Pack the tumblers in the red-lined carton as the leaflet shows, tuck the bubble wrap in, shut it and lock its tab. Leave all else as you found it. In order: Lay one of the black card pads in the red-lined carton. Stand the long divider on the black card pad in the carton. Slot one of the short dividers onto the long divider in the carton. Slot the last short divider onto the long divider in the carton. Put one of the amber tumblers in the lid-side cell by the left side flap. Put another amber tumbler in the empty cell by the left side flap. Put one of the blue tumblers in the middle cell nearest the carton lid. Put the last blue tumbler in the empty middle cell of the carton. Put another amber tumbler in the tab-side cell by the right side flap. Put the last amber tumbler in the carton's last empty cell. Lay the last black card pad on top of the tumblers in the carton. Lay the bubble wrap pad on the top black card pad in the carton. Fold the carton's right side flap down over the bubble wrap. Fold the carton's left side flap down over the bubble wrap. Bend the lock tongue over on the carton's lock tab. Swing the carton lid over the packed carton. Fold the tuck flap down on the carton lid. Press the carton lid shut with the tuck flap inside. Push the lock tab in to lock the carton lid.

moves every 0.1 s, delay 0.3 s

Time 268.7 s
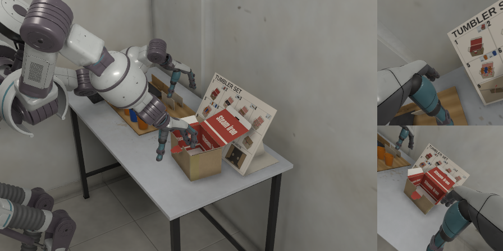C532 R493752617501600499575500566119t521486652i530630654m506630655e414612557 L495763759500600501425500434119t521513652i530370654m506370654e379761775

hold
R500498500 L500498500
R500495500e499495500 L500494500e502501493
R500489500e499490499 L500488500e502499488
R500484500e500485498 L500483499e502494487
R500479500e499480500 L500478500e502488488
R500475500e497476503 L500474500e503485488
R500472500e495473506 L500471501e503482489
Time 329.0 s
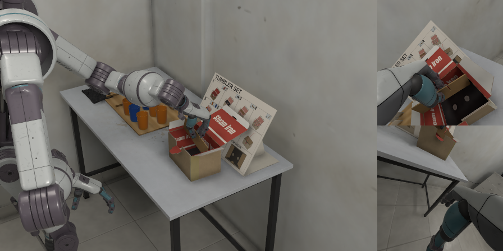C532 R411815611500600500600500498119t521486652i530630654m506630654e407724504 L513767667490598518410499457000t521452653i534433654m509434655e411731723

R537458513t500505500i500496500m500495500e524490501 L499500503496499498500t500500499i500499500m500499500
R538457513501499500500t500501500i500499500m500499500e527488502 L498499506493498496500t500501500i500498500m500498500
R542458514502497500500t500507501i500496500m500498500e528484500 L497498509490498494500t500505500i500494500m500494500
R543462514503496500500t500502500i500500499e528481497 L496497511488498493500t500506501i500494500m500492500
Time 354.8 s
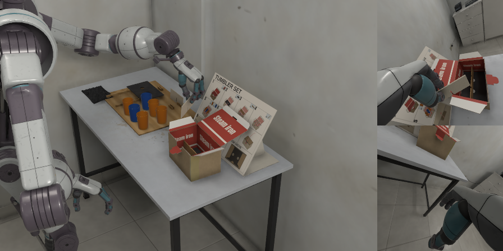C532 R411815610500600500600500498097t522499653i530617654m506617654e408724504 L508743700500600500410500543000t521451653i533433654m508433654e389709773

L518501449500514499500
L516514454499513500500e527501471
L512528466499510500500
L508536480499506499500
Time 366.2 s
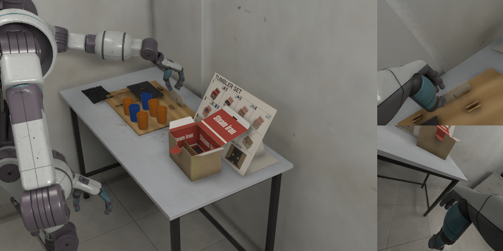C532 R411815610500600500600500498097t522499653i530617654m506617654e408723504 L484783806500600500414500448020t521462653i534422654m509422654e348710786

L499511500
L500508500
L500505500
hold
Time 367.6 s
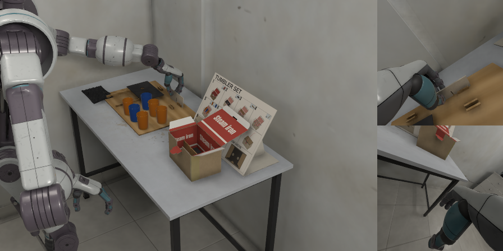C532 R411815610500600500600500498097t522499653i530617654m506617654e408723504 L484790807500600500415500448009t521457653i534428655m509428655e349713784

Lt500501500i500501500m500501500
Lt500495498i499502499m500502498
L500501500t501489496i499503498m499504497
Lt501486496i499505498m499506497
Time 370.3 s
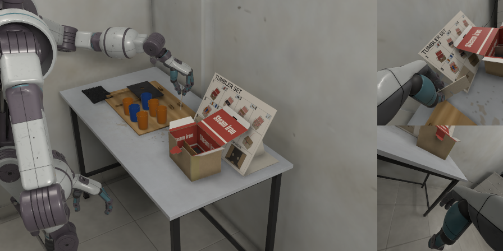C532 R411815610500600500600500498097t522499653i530617654m506617654e408723504 L497759748502600500400502505000t521452653i534434654m509434654e360709785

L512482446499517500500
L512482446499517499500
L513481446499516499500
L513482445499516499500
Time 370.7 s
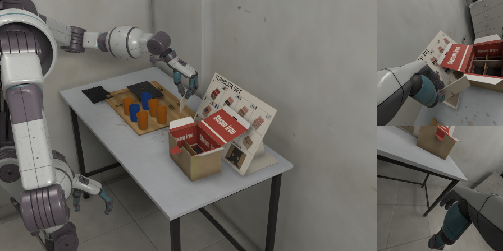C532 R411815610500600500600500498097t522499653i530617654m506617654e408723504 L502752726503600499404504528000t521452653i534434654m509434654e371709782

L513482445500516500500
L512485446500516500500e537495481
L512494448499516499500e533498479
L511507452499515499500e528503477
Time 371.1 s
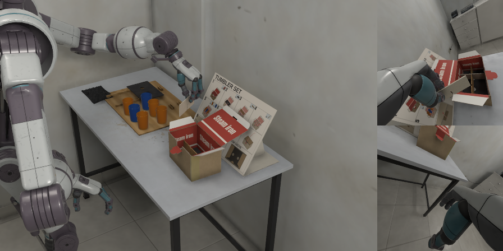C532 R411815610500600500600500498097t522499653i530617654m506617654e408723504 L507744704504600497413505549000t521452653i534434654m509434654e384709776

L508525464499511500500
L505534477500506500500
L502534490500503499500
L500525496
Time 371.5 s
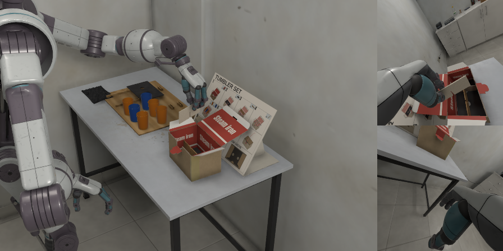C532 R411815610500600500600500498097t522499653i530617654m506617654e408723504 L512744684504600497425505566000t521452653i534434654m509434654e398708767

L500512501
L500504501
L500501500
hold
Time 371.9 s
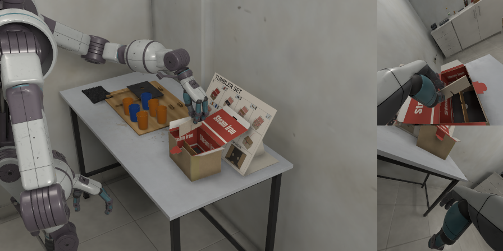C532 R411815610500600500600500498097t522499653i530617654m506617654e408723504 L513756680504600496428505569000t521452653i534434654m509434654e399714761

hold
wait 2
L499506502498500499500
L498513503497499498500
L497519503
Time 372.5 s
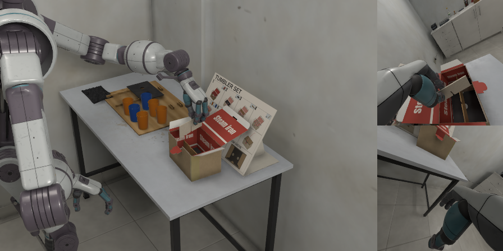C532 R411815610500600500600500498097t522499653i530617654m506617654e408723504 L513756680504600496428506569000t521452653i534434654m509434654e399714761

L499518501499501499500
L501518499499508499500
L503520497500514500500
L505520497500518500500
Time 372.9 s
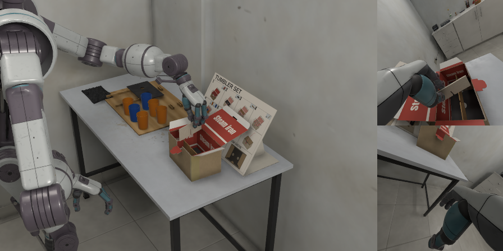C532 R411815610500600500600500498097t522499653i530617654m506617654e408723504 L512761681506600494428509568000t521452653i534434654m509434654e396717761

L505519496500518500500
L503517497500514500500
L502514498500510500500
L501509500
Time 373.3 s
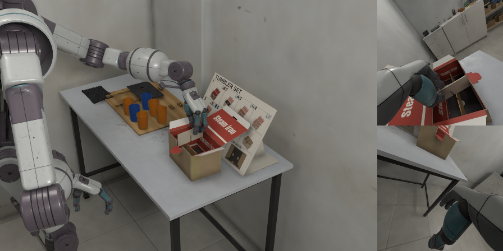C532 R411815610500600500600500498097t522499653i530617654m506617654e408723504 L513769679505600492442509581000t521452653i534434654m509434654e398717759

hold
hold
hold
hold
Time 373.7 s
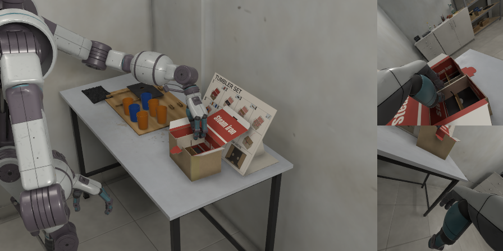C532 R411815610500600500600500498097t522499653i530617654m506617654e408723504 L514774679504600492453509588000t521452653i534434654m509434654e401718755

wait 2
L500503500
L500505500501500500500
L500507499
L500507499
L500509500
L500510501e500501499
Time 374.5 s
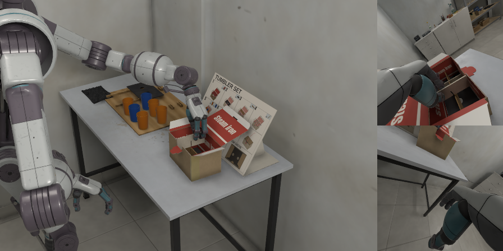C532 R411815610500600500600500498097t522499653i530617654m506617654e408723504 L514775679504600492452509587000t521452653i534434654m509434654e401718755

L500511500e500501499
L500512500
L499512500
L500510500
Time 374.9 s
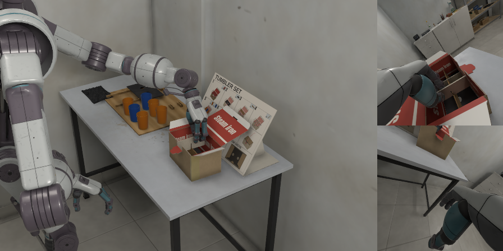C532 R411815610500600500600500498097t522499653i530617654m506617654e408723504 L514779679504600493452508588000t521452653i534434654m509434654e401719754

L500509500
L500509500
L500511500
L501511500
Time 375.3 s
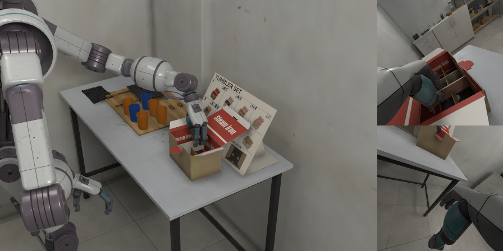C532 R411815610500600500600500498097t522499653i530617654m506617654e408723504 L514783679504600493452508587000t521452653i534434654m509434654e401720753

L500512500
L500510500
L500507500
hold
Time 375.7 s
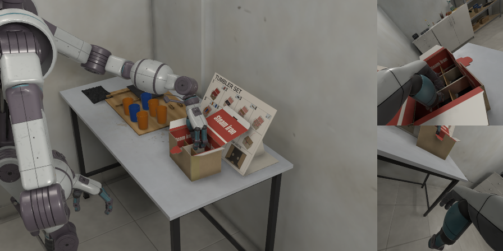C532 R411815610500600500600500498097t522499653i530617654m506617654e408723504 L514787679504600493452508588000t521452653i534434654m509434654e401722751

hold
hold
Lt501489496i498505498
Lt501495499i499502499m500503499
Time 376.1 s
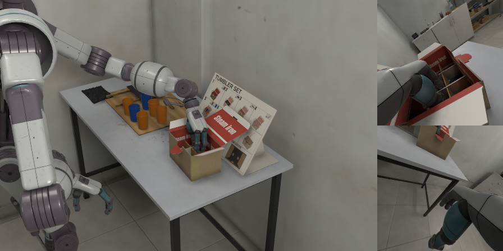C532 R411815610500600500600500498097t522499653i530617654m506617654e408723504 L514790679504600493452508588000t521452653i534434654m509434654e401723750

Lt500501500i501500500m500499500
Li501499500
Lt500501500m500499500
Li500499500m500499500
Lt500502500i500498500m500498500
Lt500506500i499493500m500493500
Lt500506500
Lt500503500i500495500
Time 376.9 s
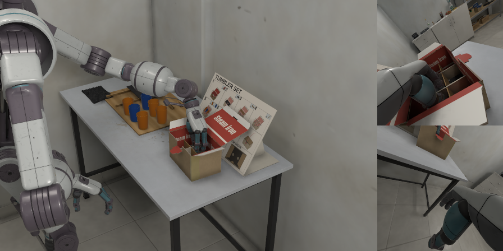C532 R411815610500600500600500498097t522499653i530617654m506617654e408723504 L514790679504600493452508587002t521454653i534432654m509432655e401723750

hold
hold
L500492500
L500483500
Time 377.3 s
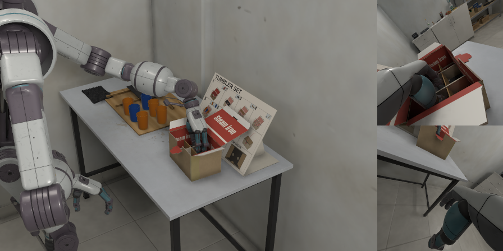C532 R411815610500600500600500498097t522499653i530617654m506617654e408723504 L514790679504600493452508587014t521460653i533426654m509425655e401723750

L500471500
L500465500
L500458500e505483514
L500457501
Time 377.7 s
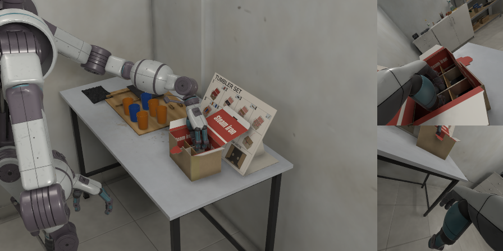C532 R412815610500600500600500498097t522499653i530617654m506617654e408723504 L514786679504600493452508587014t521460653i534425654m509425655e401722751

L500459500
L500462500
L500470500
L500479500
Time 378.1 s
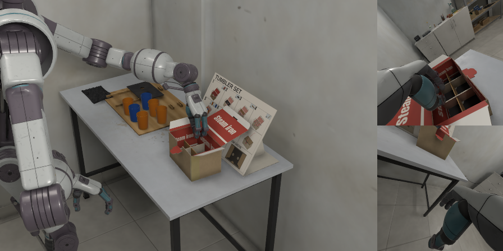C532 R411815610500600500600500498097t522499653i530617654m506617654e408723504 L514772679505600493452508587014t521460653i534425654m509425655e402716757

L500490500
hold
hold
hold
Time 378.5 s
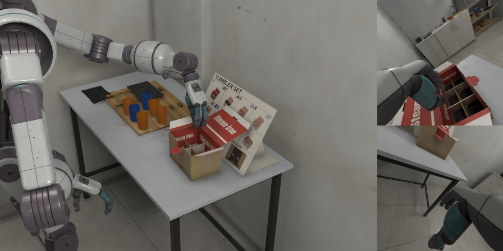C532 R411815610500600500600500498097t522499653i530617654m506617654e408723504 L514759679504600493452508587014t521460653i534425654m509425655e403712759

Lt500501501i500497501m500500499
Lt500513503i499484504m499508493
Lt500531503i497467504m498521471
Lt500543500i493457499m499518454
Lt501538496i490464494m500508454
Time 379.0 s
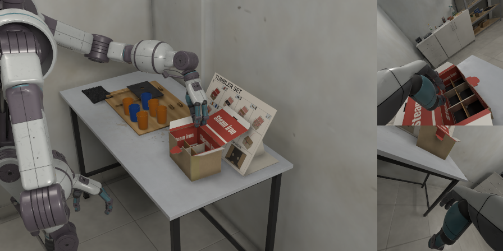C532 R411815610500600500600500498097t522499653i530617654m506617654e408723504 L514758679504600493452508587015t521460653i534424655m509425654e404711759

Lt500525495i491480494m501501473
Lt500512497m501502489
Lm501500494
hold
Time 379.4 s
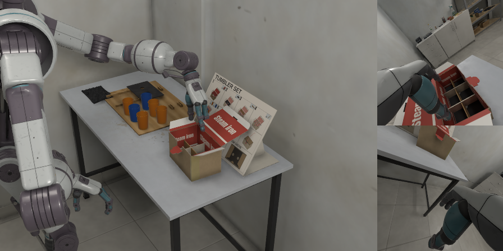C532 R411815610500600500600500498097t522499653i530617654m506617654e408723504 L514758679504600493452508587069t521502655i527379656m507446607e404711759

Lm500499498
hold
hold
hold
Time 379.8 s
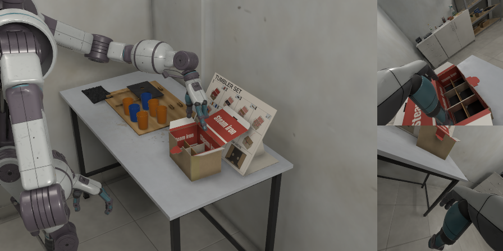C532 R411815610500600500600500498097t522499653i530617654m506617654e408723504 L514758679504600493452508587082t521514652i522376655m508446593e404711759

L499492502t500492501i499503500
L496486506500498500500t500489501i499507500
L488486518499492499500t500487501i500508500
L479495529499487498500t500489500i500507499
L473503539498483497500t500489500i500507499
L471507542498482497500t500489500i500508499e447504531
L471510543498482497500t500489500i500509500
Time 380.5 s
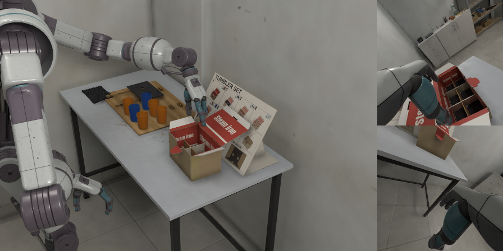C532 R412815610500600500600500498097t522499653i530617654m506617654e408723504 L512754681505600493449509585067t521503653i521385656m508446593e401710763

L472510541498482497500t500489500i500510500
L471511541498482498500t500490500i500511500
L471510542499482497500t500490500i500511500
L471510542499481497500t500491500i501511500
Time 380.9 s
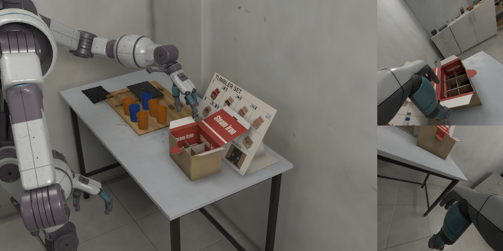C532 R411815610500600500600500498097t522499653i530617654m506617654e408723504 L501756698511599492430513570048t521489653i521395654m508446593e380712775

L471510541499481497500t500491500i501511500
L472510541498482497500t500491500i501511500
L472510541499482497500t500491500i501511500
L472511541499481497500t500490500i500505500
